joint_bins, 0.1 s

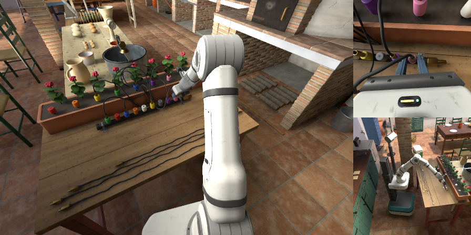R joints 10 37 96 52 23 -77, 740 -44 876, 55 22 -81, 39 -92 1, 27. Torso joints 413. Base. Camera 3 131 1446, 68 -16 -71, -23 -97 0

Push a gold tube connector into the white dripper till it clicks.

129 124 131 126 130 130 63 128 128 128 128
